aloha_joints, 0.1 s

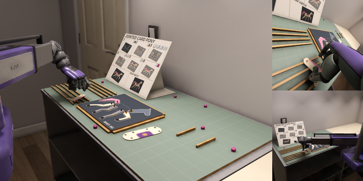R joints -64 86 169 -37 -97 106, 431 518 49, 3 -1 -100, 73 -68 3, 18, tips 17 22 105, 17 74 105, 6 36 86, -9 32 78, -18 32 70. Torso joints 697. Base. Camera 206 -639 452, 39 86 -33, 91 -41 0
[-1.118, 1.509, 0.169, -0.647, -1.691, 1.853, 0.19, 0.017, 0.022, 0.105, 0.017, 0.074, 0.105, 0.006, 0.036, 0.086, -0.009, 0.032, 0.078, -0.018, 0.032, 0.070, 0.697, 0.000, 0.000, 0.000]

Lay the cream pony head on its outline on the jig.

[-1.121, 1.509, 0.183, -0.630, -1.758, 1.928, 0.19, 0.017, 0.022, 0.105, 0.016, 0.074, 0.105, 0.006, 0.036, 0.087, -0.008, 0.032, 0.077, -0.017, 0.032, 0.070, 0.697, 0.000, 0.000, 0.000]
